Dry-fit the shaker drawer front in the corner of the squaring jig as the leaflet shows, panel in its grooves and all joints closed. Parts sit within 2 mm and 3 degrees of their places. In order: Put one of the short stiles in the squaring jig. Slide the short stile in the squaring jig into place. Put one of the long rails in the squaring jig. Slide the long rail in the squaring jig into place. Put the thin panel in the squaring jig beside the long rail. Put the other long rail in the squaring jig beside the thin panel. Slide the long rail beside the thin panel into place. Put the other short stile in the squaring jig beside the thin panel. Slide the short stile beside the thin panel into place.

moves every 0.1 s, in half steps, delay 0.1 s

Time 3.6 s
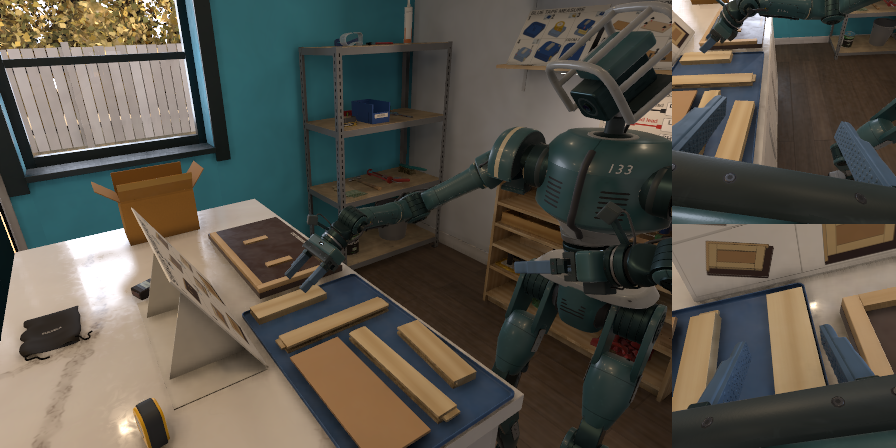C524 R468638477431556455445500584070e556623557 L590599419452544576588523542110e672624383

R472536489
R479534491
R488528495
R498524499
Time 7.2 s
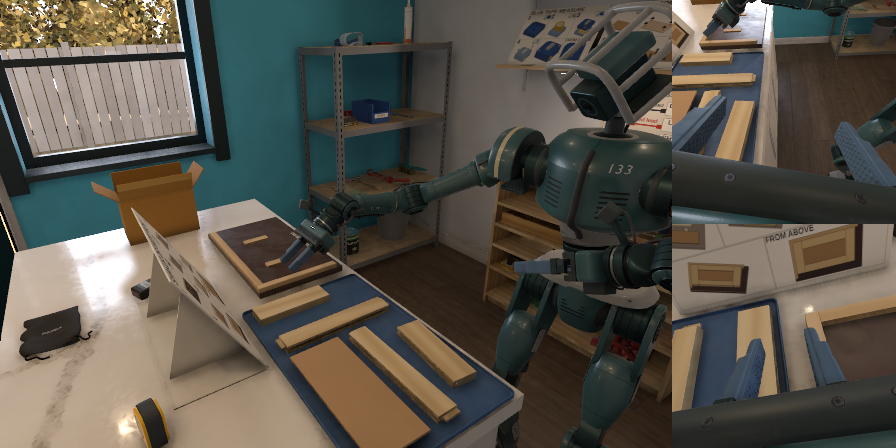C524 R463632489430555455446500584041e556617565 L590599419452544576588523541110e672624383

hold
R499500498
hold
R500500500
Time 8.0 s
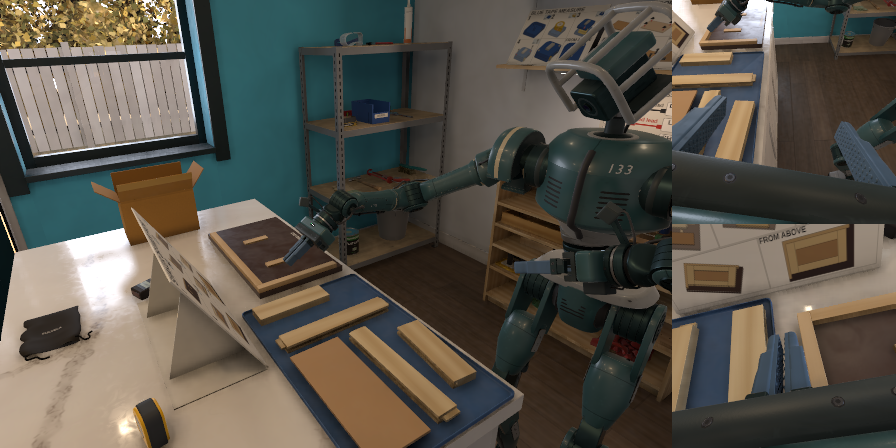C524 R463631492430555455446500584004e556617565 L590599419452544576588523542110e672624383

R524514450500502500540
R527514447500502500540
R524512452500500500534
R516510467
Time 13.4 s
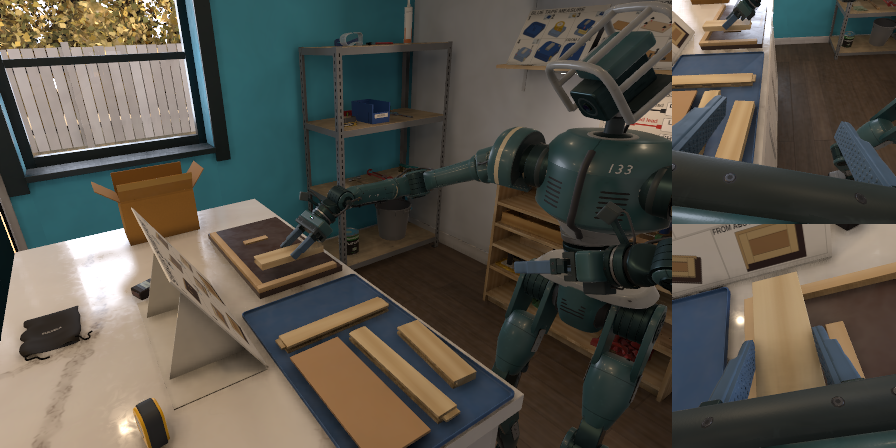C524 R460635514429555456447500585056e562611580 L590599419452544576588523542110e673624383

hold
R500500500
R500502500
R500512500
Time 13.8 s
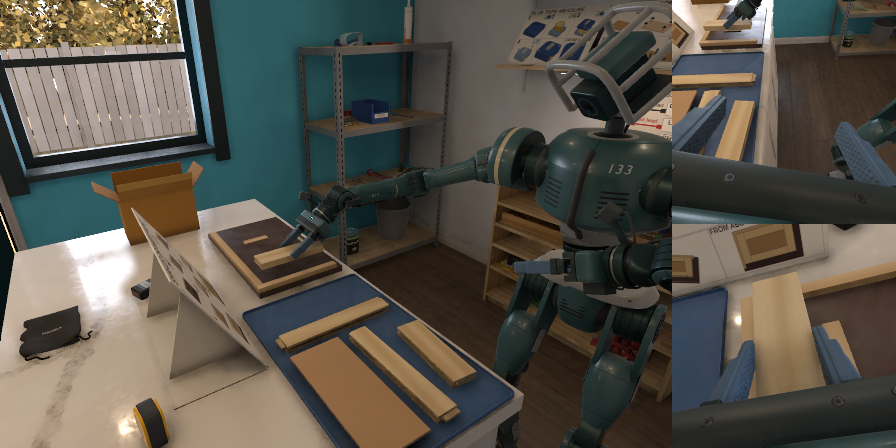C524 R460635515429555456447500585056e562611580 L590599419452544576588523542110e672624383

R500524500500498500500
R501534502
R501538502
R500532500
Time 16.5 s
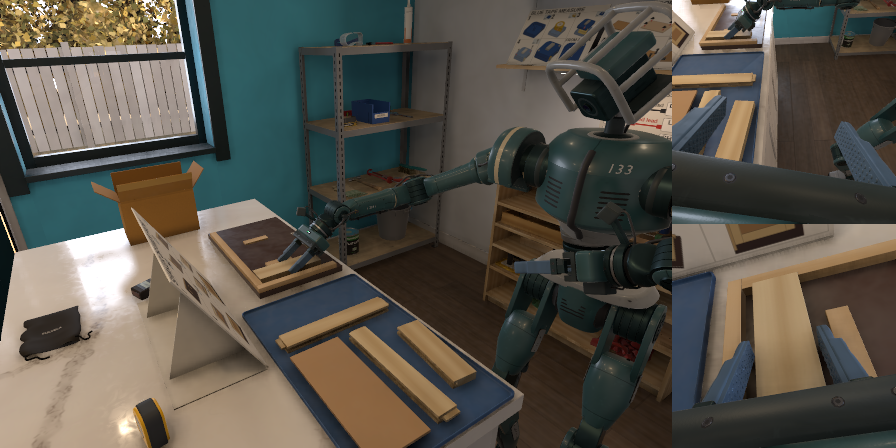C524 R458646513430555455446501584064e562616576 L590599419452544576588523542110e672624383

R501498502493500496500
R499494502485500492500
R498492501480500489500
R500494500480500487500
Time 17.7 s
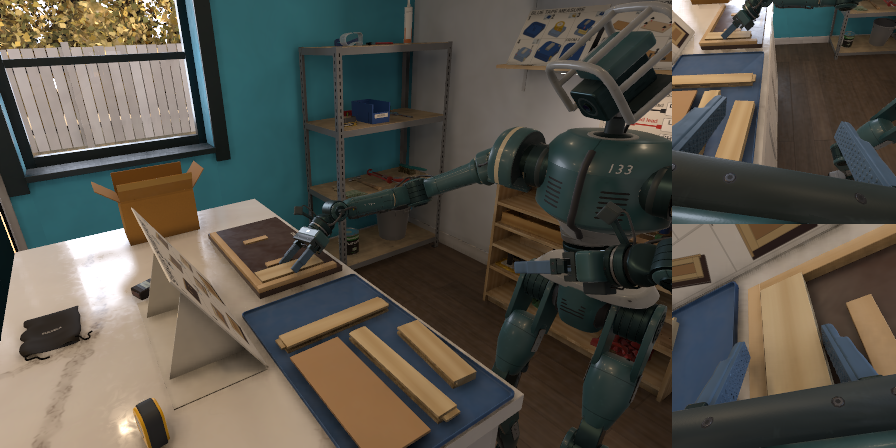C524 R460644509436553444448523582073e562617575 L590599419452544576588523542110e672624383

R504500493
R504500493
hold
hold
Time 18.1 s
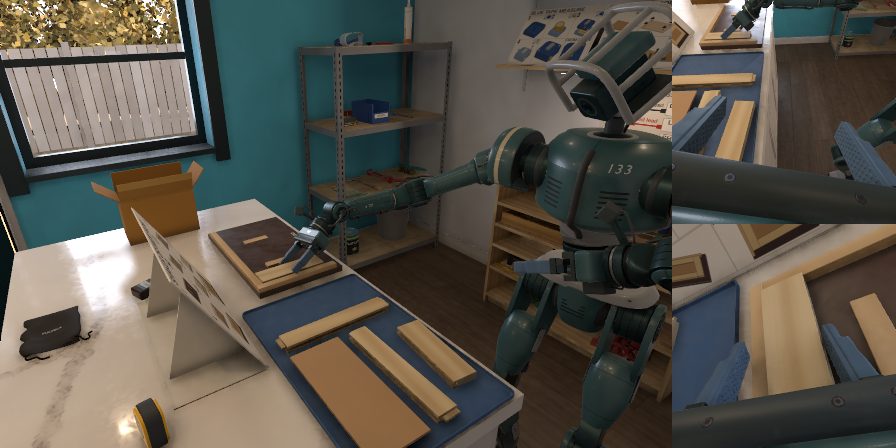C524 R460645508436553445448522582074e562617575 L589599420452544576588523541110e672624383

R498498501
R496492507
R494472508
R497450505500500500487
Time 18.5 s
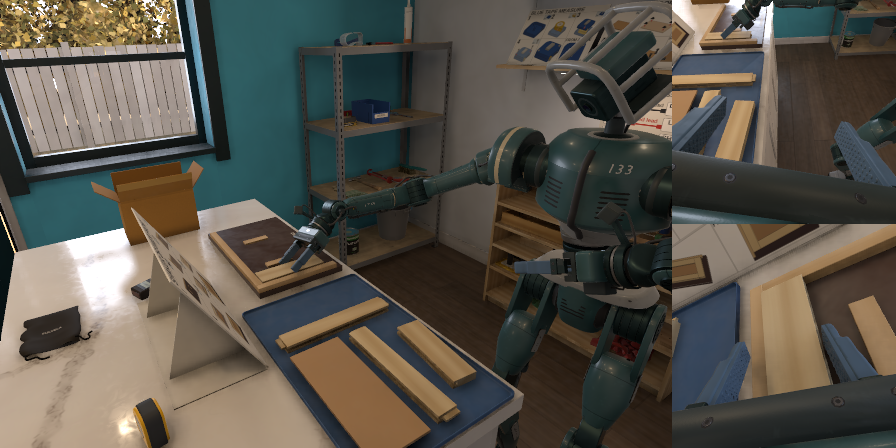C524 R460643509436554444448523582073e561616575 L590599419452544576588523542110e673624383

R509432487505500503500
R522428465507500504500
R538452440512500507500
R550482423517500508500
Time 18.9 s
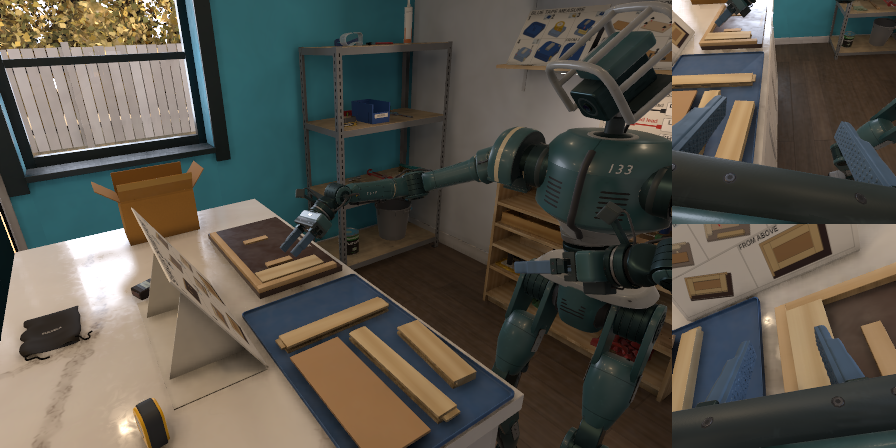C524 R463629504435554447447518583060e560611577 L590599419452544576588523542110e672624383

R555496413517500510500
R557498412515500510500
R558502414512500507500
R558506414509500504500
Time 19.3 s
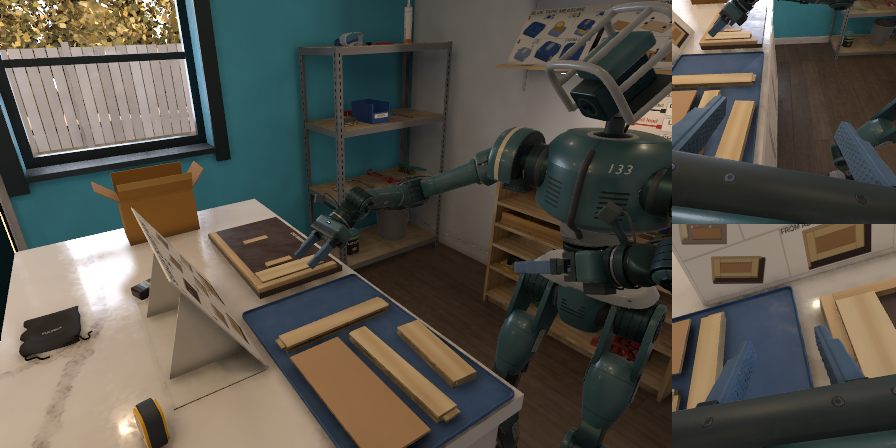C524 R476628485431556454447504584060e558615570 L590599419452544576588523542110e672624383

R559512412
R557516412502500501500
R554518417
R550516424
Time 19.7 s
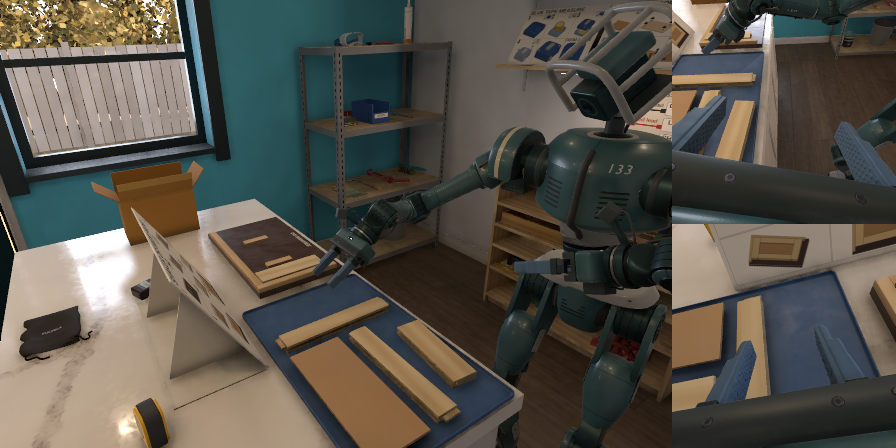C524 R487631468430556456447500585060e557623557 L590599419452544576588523542110e672624383

R537510445
R522506467
R511504487
hold
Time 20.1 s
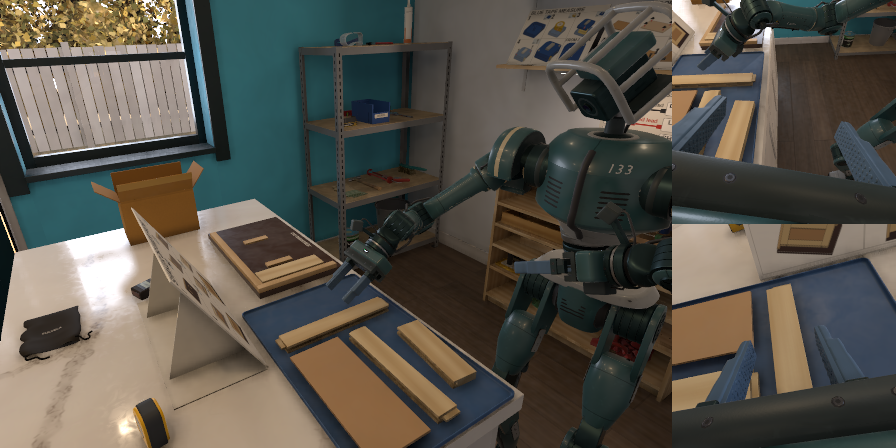C524 R495633456430556456447500585060e557628547 L590599419452544576588523542110e672624383

R500502500
hold
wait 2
R498512499
R495526495
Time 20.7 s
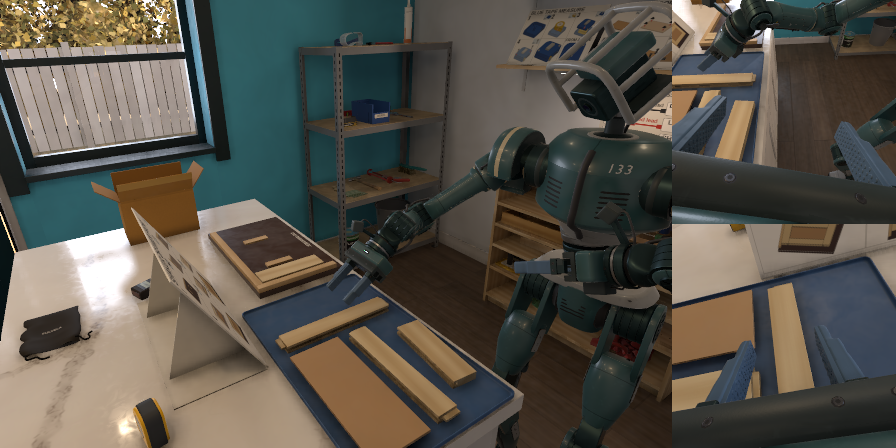C524 R496633455430556456447500585060e558628547 L590599419452544576588523542110e672624383

R492544492499500498500e497496503
R491554490e484476510
R492550494e479466514
R495540497e476462513
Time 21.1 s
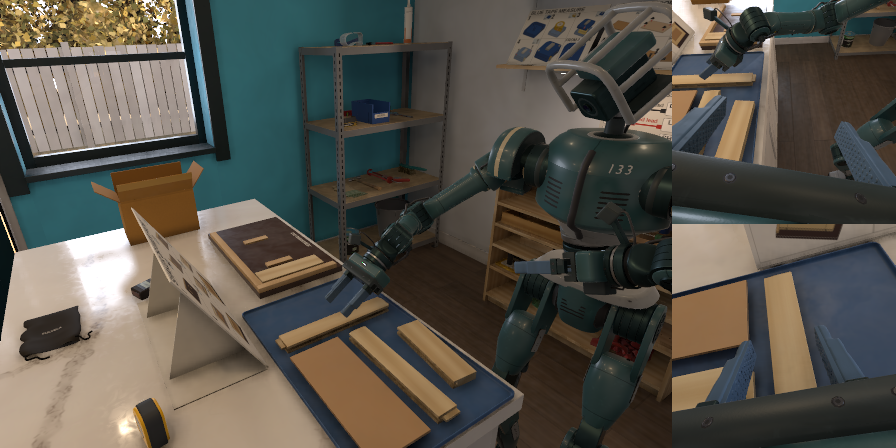C524 R494642454431557456447501585060e557627547 L590599419452544576588523542110e672624383

R499530498e476462511
R500522500e479464508
R499514502502500499500e488478503
Re496492501
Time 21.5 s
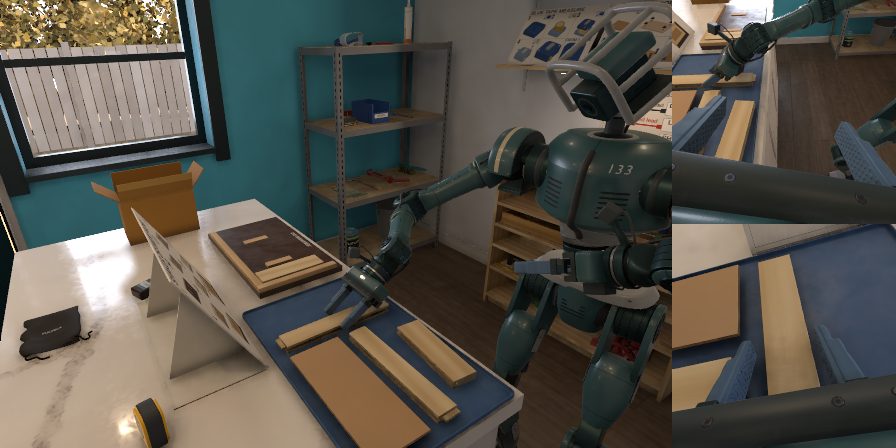C524 R493650453430557456447501585060e552619550 L590599419452544576588523542110e672624383

hold
R502500499500500500460
R500500500500500500460
R500500500500500500460
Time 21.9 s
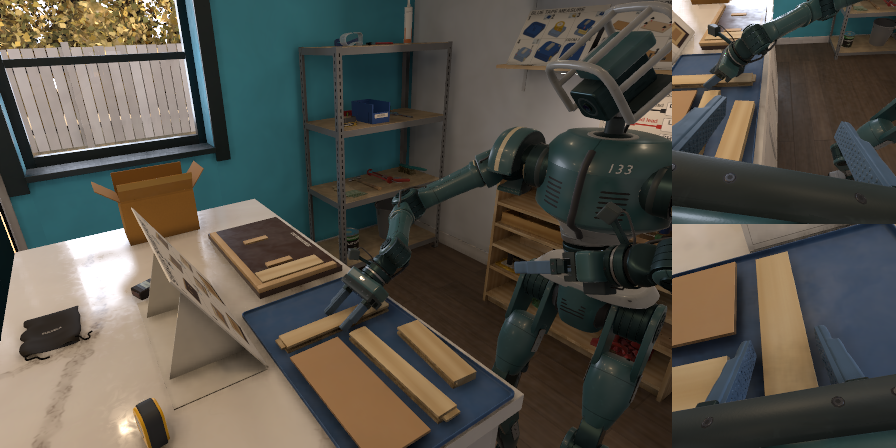C524 R493650454430557456447500585056e551618550 L590599419452544576588523542110e673624383

R500500500500500500460
R500500500500500500490
R500500500500500500490
R500500500500500500490
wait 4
R499488498
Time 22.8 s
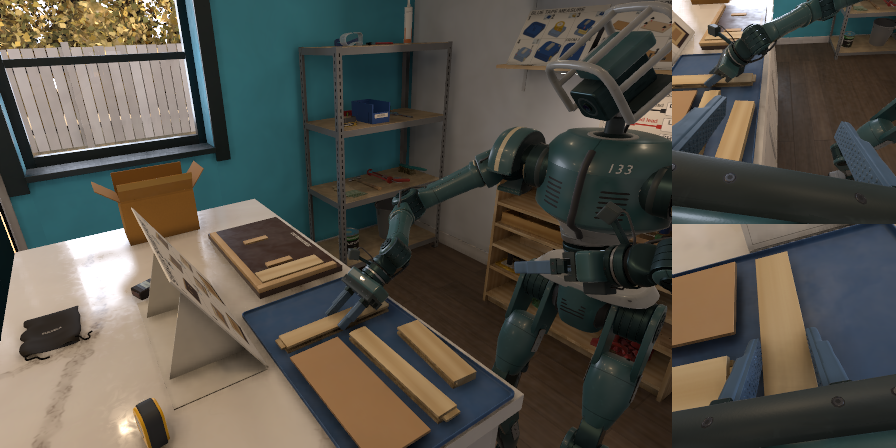C524 R493650454430557456447500585044e551618550 L590599419452544576588523542110e673624383

R499470498
R500444500500496500500
R503428503500492500500
R506444509501482502500
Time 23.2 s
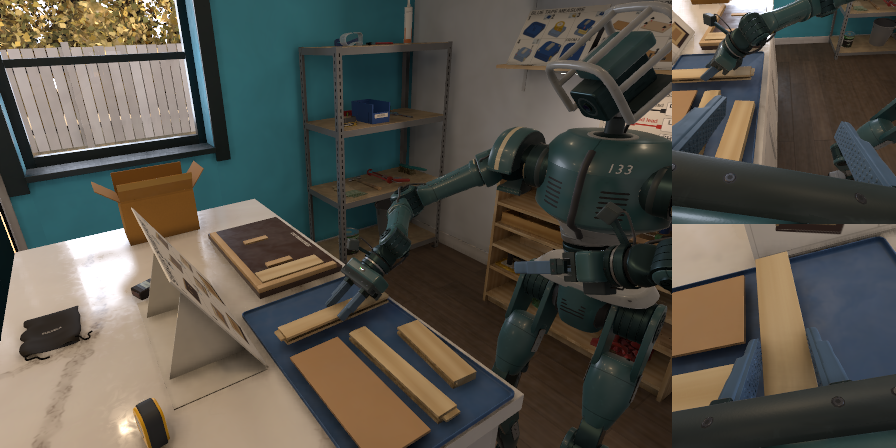C524 R493642454431557455445500584044e550615550 L590599419452544576588523542110e673624383

R509472512501470502500
R514488515502464501500
R514490515502464501500
R514492515501464504500
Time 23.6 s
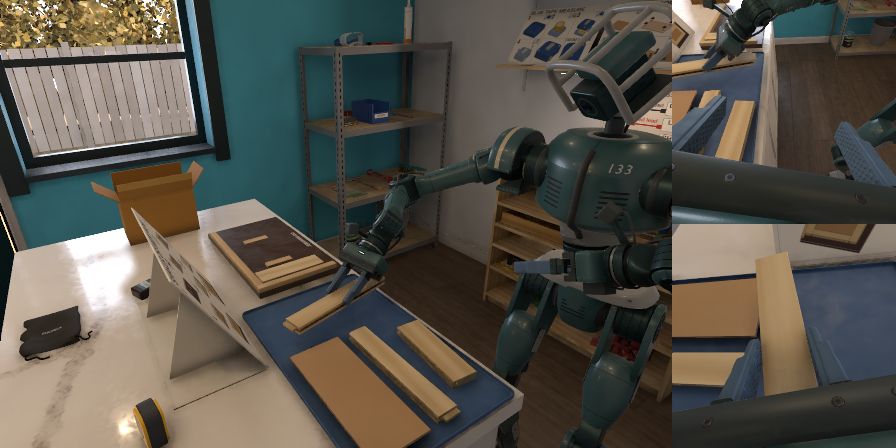C524 R496636456441557444430498572044e549609559 L590599419452544576588523542110e673624383

R514492515501464504500
R515494517502464501500
R515494517502464501500
R515494517501464502500
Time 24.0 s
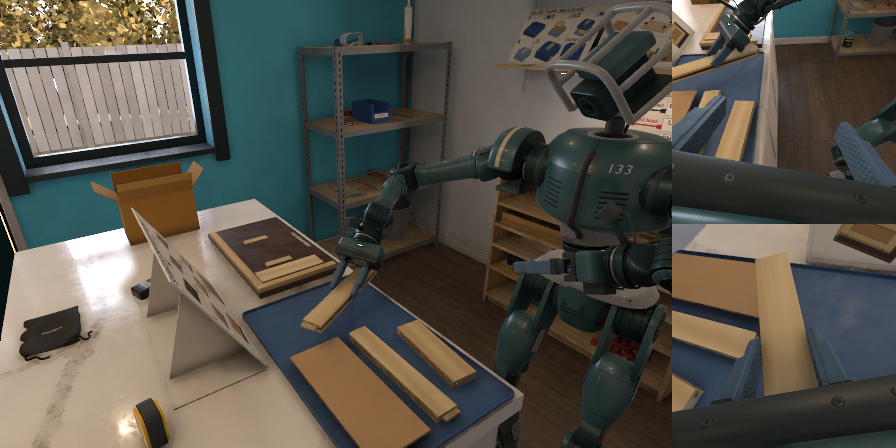C524 R499634460459557429412496547044e551602567 L590599419452544576588523542110e673624383

R515494517501466504500
R515492517501464504500
R515492517501464502500
R517492516499464502500
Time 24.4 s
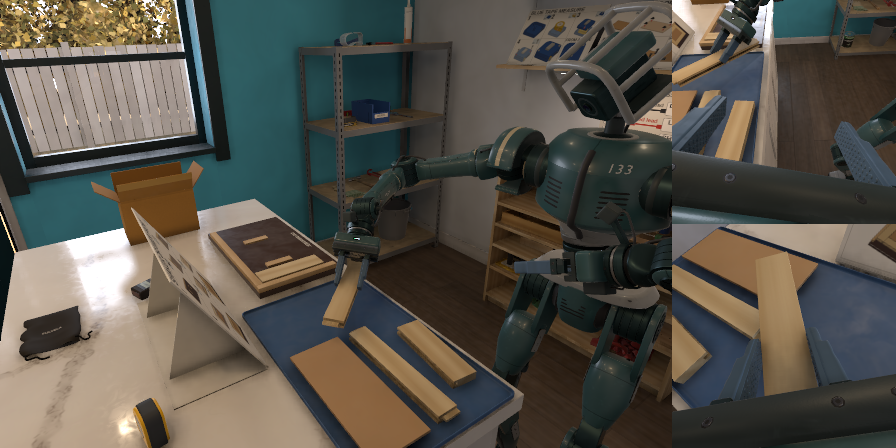C524 R502633464478557421403493522044e552598572 L590599419452544576588523542110e673624383

R517494516499464504500e501498502
R517494516499464504500
R515492517499464502500
R515494519499464502500
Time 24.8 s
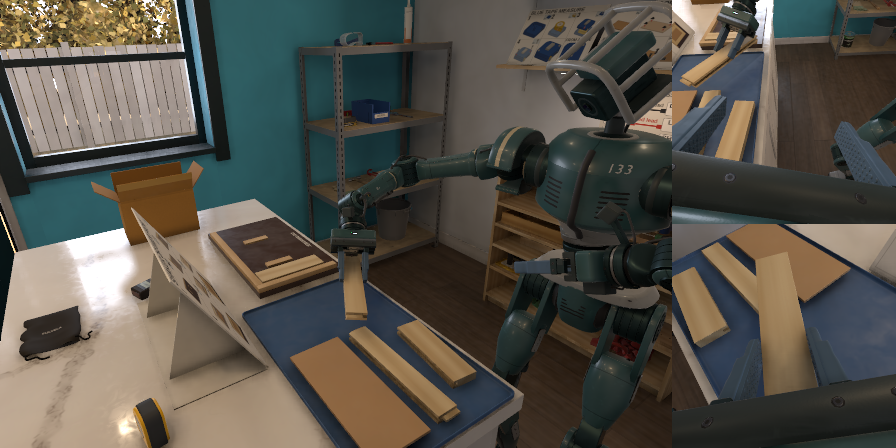C524 R506631468499556417401491495044e552598572 L590599419452544576588523542110e673624383

R515492519499464504500
R517492516499464504500
R515492517499464502500
R515494519499464502500
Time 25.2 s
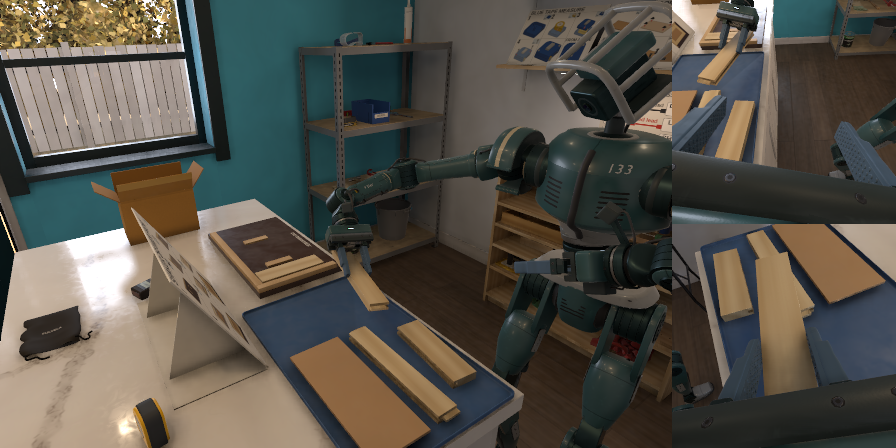C524 R509630472520556420406488468044e551600570 L590599419452544576588523542110e673624383

R513494519499466502500
R513492517499468502500
R512494515499472502500
R509496510499478502500
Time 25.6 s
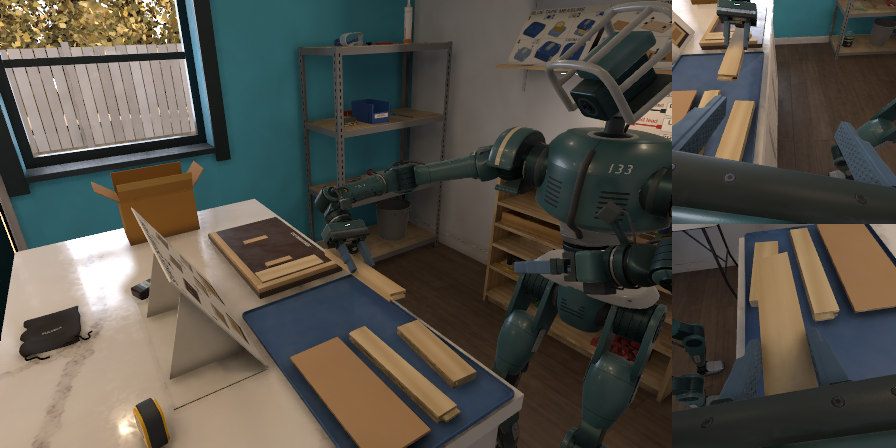C524 R512629475537556426416486448044e549601564 L590599419452544576588523542110e673624383

R506498507500486500500
R503500503500494500500
hold
hold
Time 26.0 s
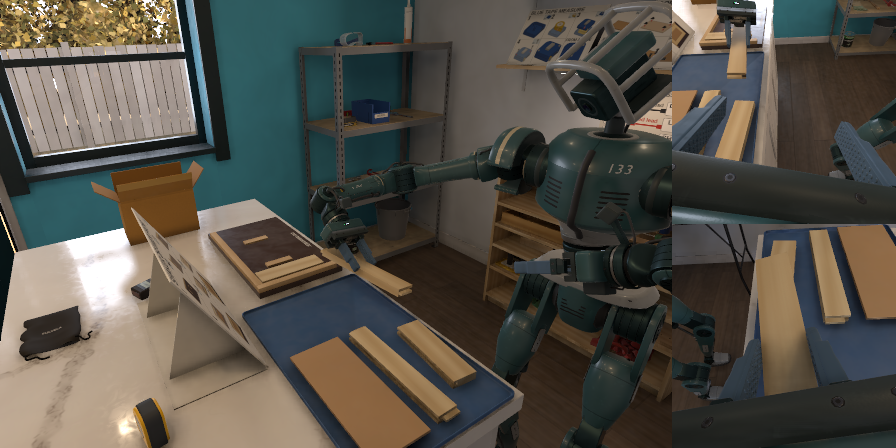C524 R513628477545556430423485438044e548601561 L590599419452544576588523542110e673624383

hold
B502497500
B503493499
B505489498
B507485497
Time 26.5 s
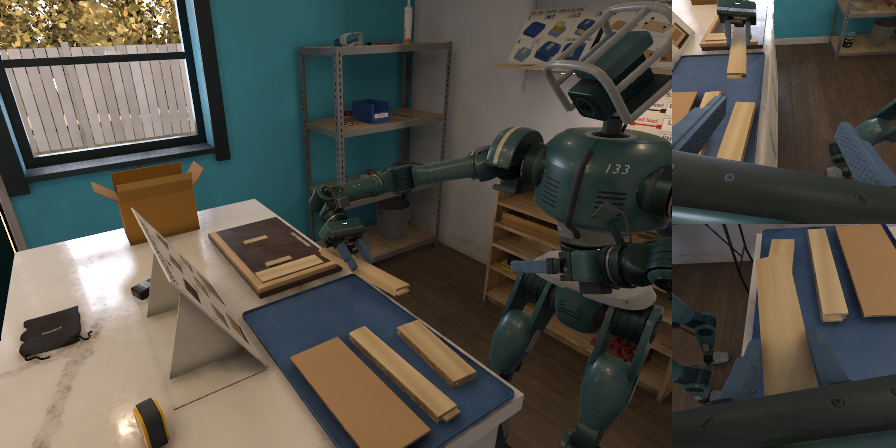C524 R511628478544556430422485439044e546601562 L588599420452544576588523541110e671624384

B508482497
B509479497
B511477496
B513474495
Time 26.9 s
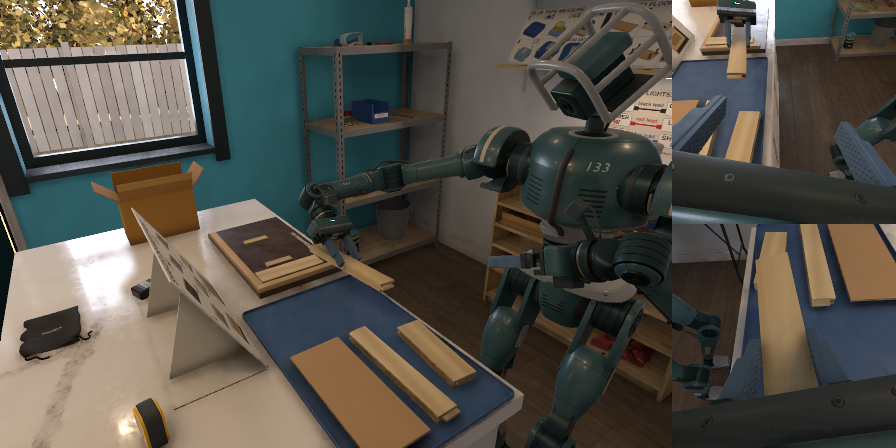C524 R503628484544556430422485440044e540601567 L579599425453544577588523541110e663624388

B514471495
B514468495
B515467495
B516466494
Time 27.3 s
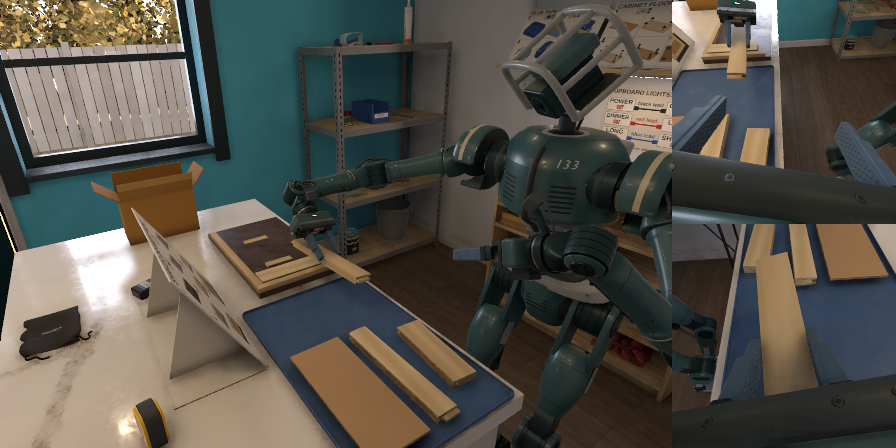C524 R489628493542556429421485441044e528601576 L564599433454544578589523539110e648624394

B517464494
B517463494
B517462494
B517462493
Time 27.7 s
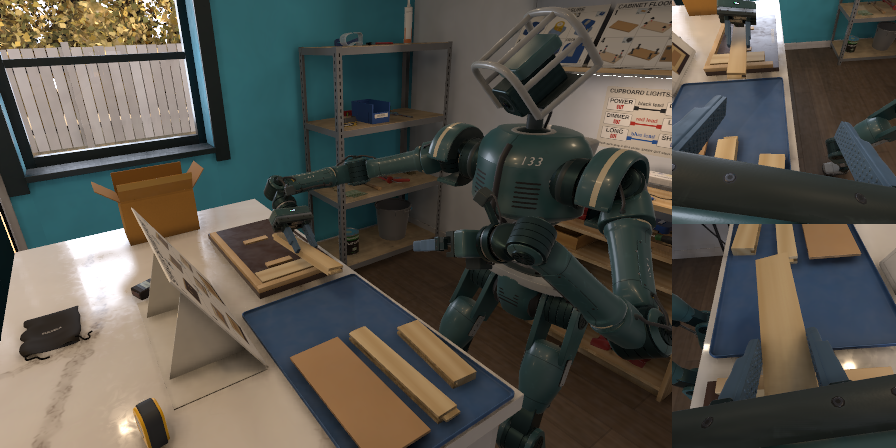C524 R473628505541556428420485442044e514601586 L547599443456544578590523537110e631624403

B518462493
B518463494
B517463494
B516465494
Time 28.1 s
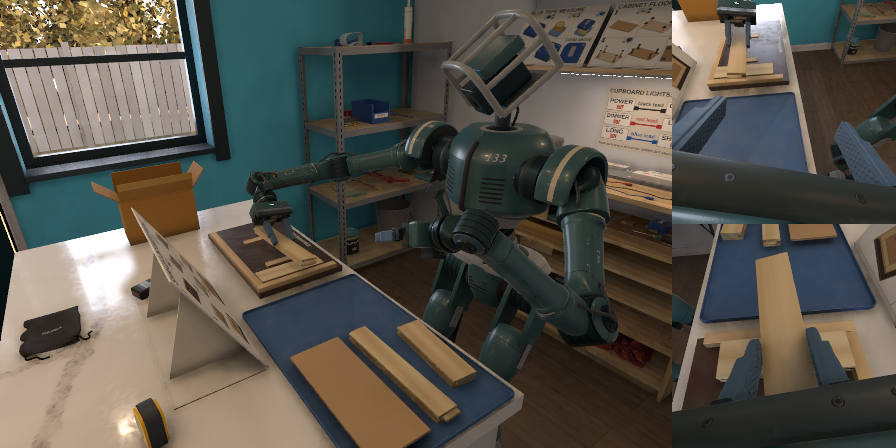C524 R457628517540556427419485444044e499601597 L530599454457544579590523536110e612624412

B515466494
B515468495
B514470495
B513472495
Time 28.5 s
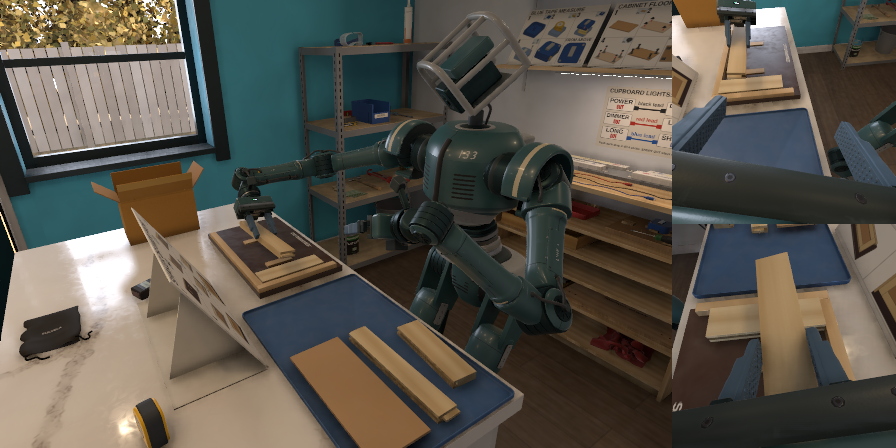C524 R445628527539556427418485445044e486601608 L516599463459544580591523534110e596624420

B512475496
B510478497
B509481497
B507484497
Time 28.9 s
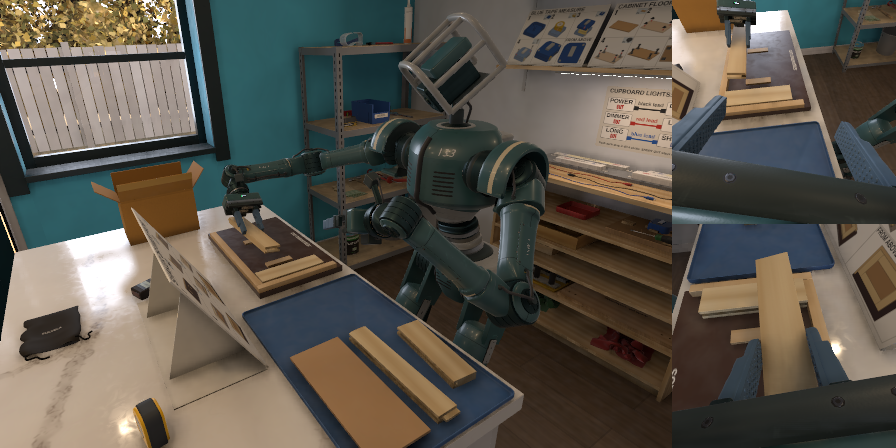C524 R434628535538556426417485446044e476601616 L504599471460544580591523533110e584624427

B506487498
B504491499
B502495499
hold
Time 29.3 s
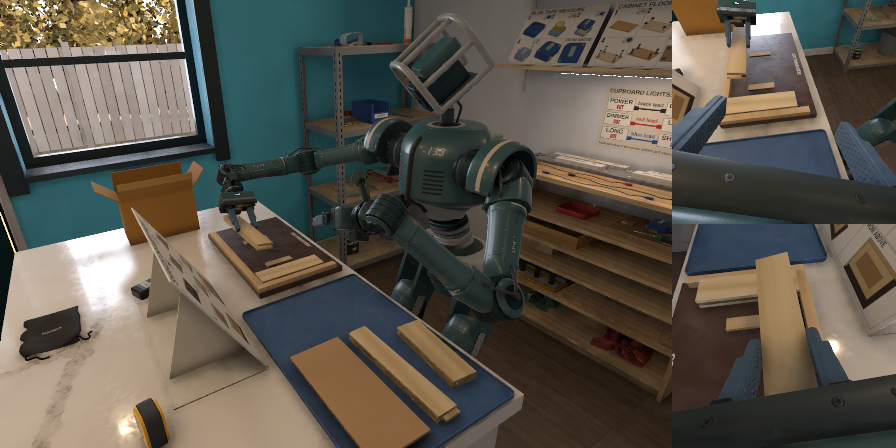C524 R428628540537556426417485447044e471601620 L498599475460544581592523532110e578624431

hold
hold
hold
hold
R499510496
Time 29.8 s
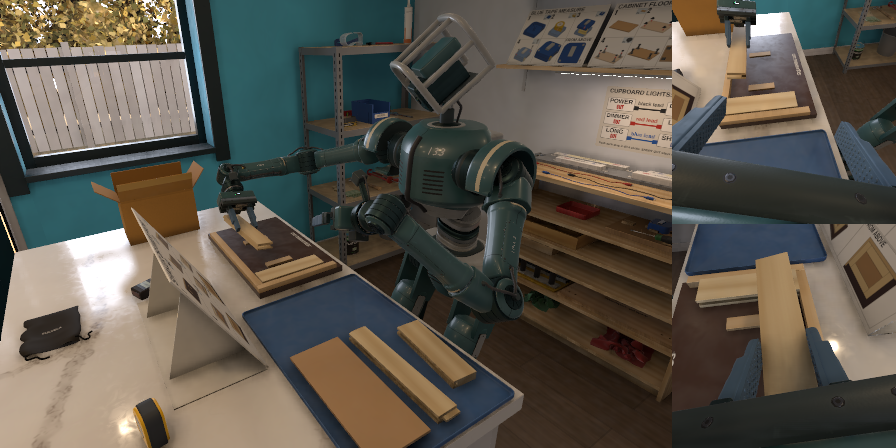C524 R428628540537556426417485447044e471601621 L498599475460544581592523532110e577624431

R496520493
R495524489
R495522491
R497512495
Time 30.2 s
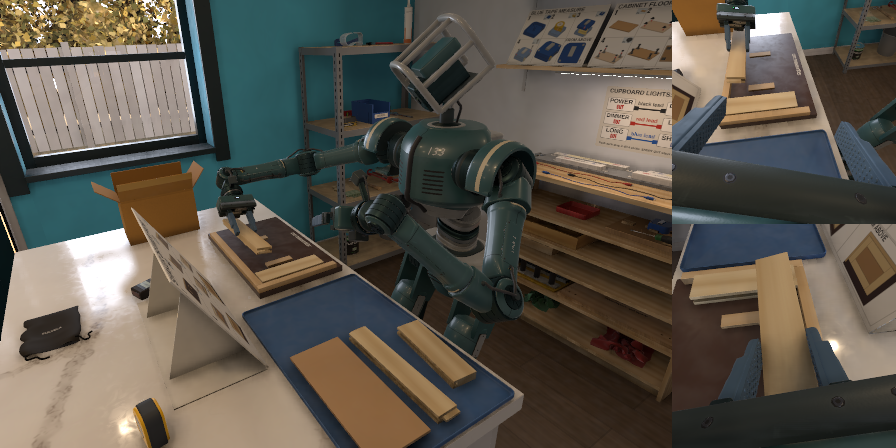C524 R427632539537556426417485447044e471602619 L498599475460544581592523532110e577624431

hold
hold
R500500500
R500502500
R499508502499500502500
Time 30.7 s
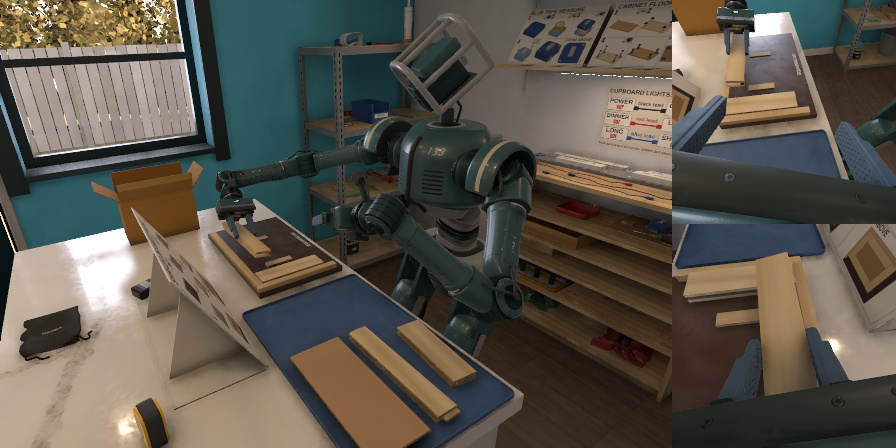C524 R427633538537556426417485447044e470603618 L498599475460544581592523532110e577624431

R497518505496500507500
R496532509495502512500
R495540512493502512500
R494534510494502510500
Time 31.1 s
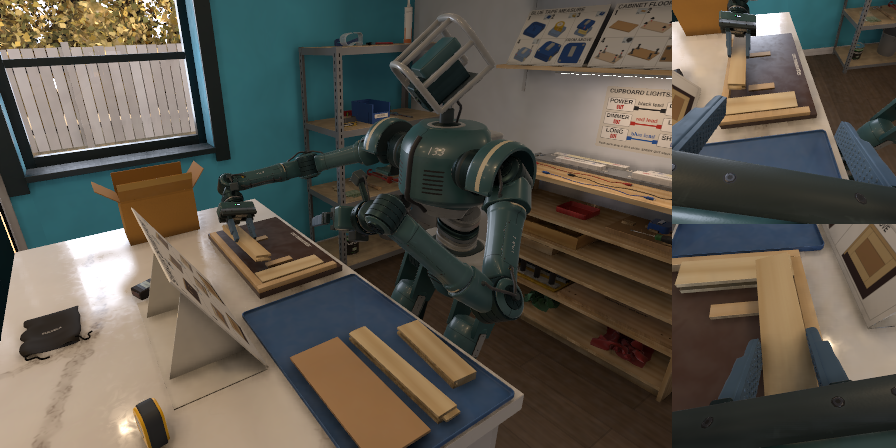C524 R426636539535556425417480447044e472604620 L498599475460544581592523532110e577624431

R497526505
R500518500
R500514500501500502500
R500510500
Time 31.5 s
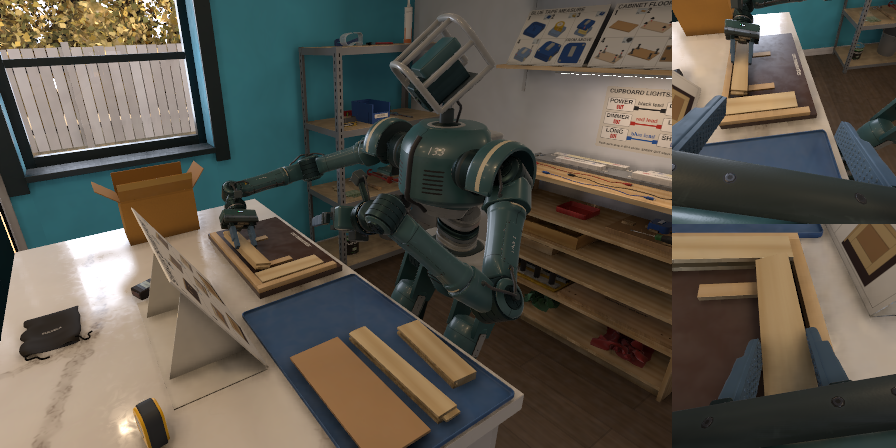C524 R426644540531556423418474449044e473607620 L498599475460544581592523532110e577624431

R500508500
R500506500
R500504500500500500500
hold
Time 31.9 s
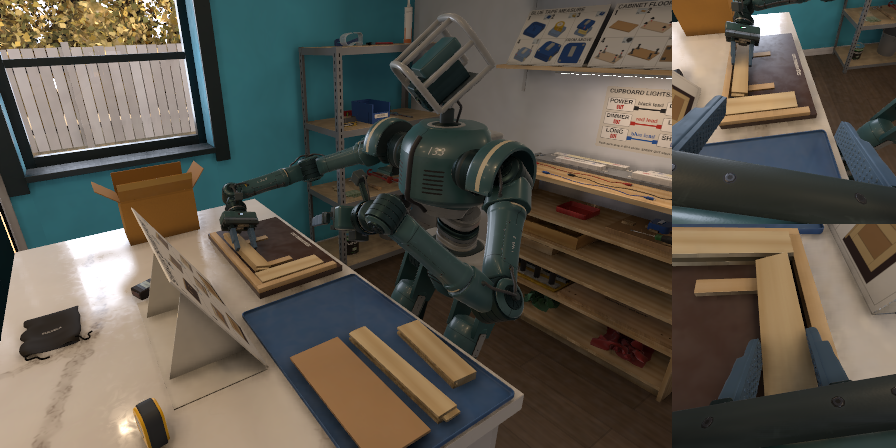C524 R425645540530556423418474449044e473607620 L498599475460544581592524532110e577624431

hold
R500504500500500500513
R500502500501500498519
R495498497507500488500
R490496494515500477500
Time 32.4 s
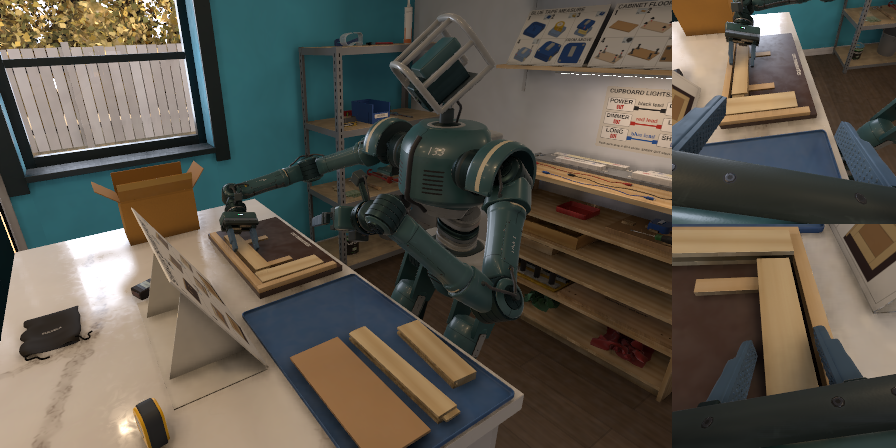C524 R425646540531556423418476449062e473607620 L498599475460544581592523532110e577624431

R489496490517500473500
R490496492517500473500
R495496495512500484500
hold
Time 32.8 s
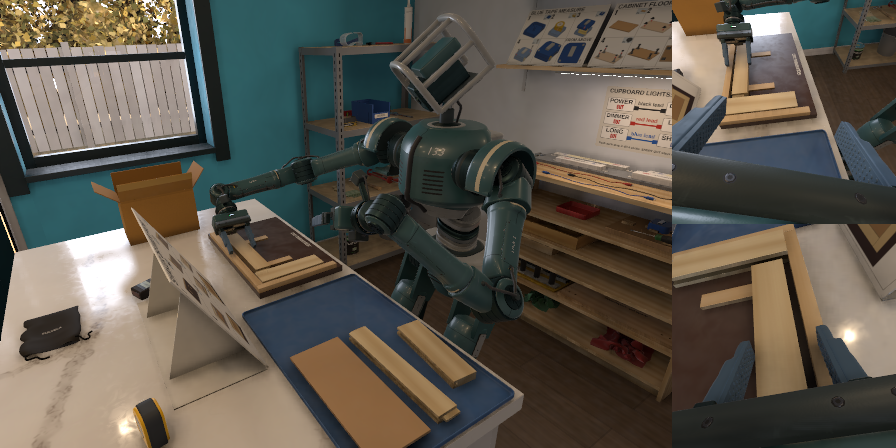C524 R423644539542558430415499447063e468606609 L498599475460544581592523532110e577624431

R501500502500500500500
R501500502500500500460
R500502500500500500460
R499500498500500500460
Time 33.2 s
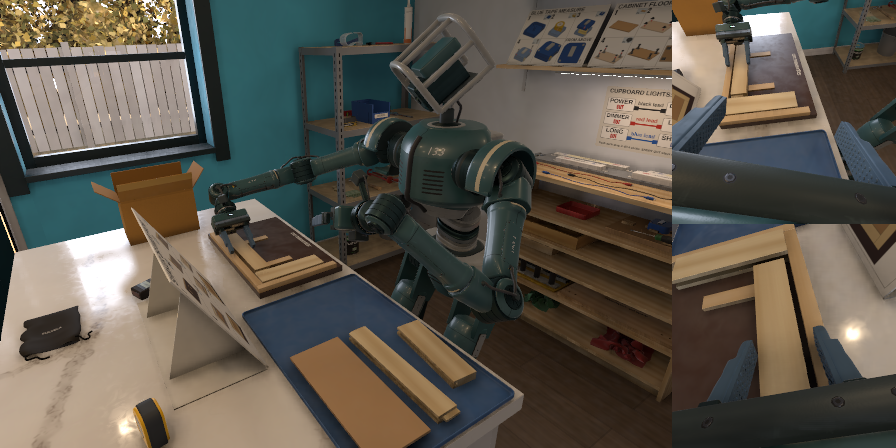C524 R423644539543558431415500447053e468605608 L498599475460544581592523532110e577624431

R500500500500500500460
R498500501500500500490
R498500501500500500490
R501500498500500500490
R506500490
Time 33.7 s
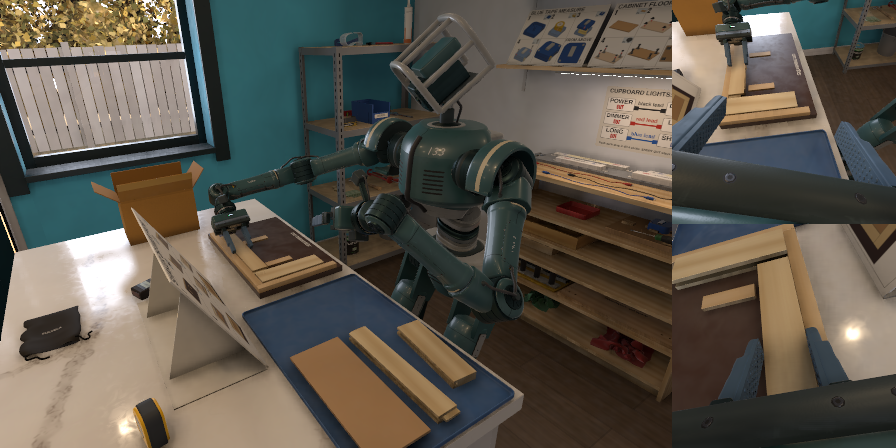C524 R423645539543558431415500447044e467605607 L498599475460544581592523532110e577624431

R512500482
R510500485
R506500490
R504500493
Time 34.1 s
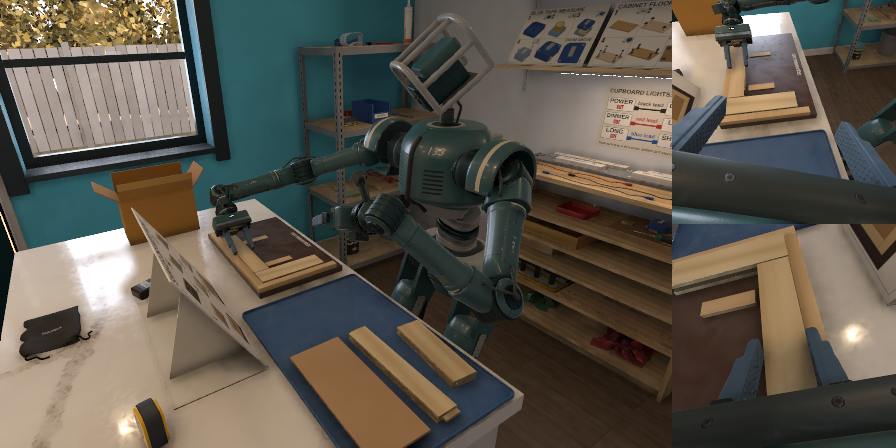C524 R425645536543558431415500447044e468606608 L498599475460544581592523532110e577624431

R504500493
R506500492
hold
hold
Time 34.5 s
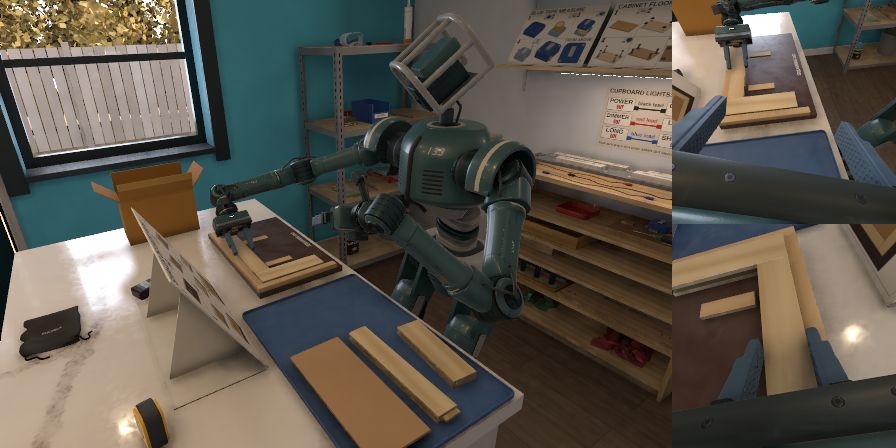C524 R425645536542559431415500447044e468606608 L498599475460544581592523532110e577624431

R503492495498500501515 L502502491499496498460
R499482496 L506506482501490496460
R498460499 L510512466500482494460
R501442498499502498497 L510518454501476489460
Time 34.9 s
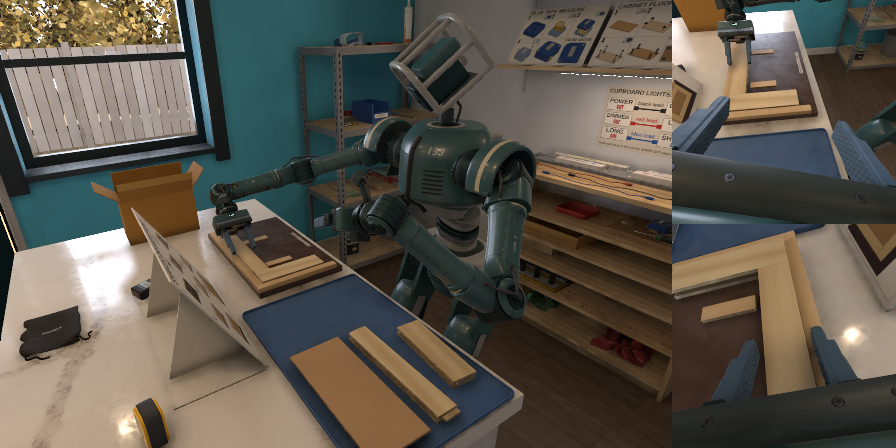C524 R425643535542558431415499447057e468605608 L499600473458544579591522536099e579624430

R513436478501510498500 L512522445502470485464
R525446454504518499500 L513524441502468485500
R538468434504526499500 L513522439503466487500
R544488424505532497500 L513524439503466487500
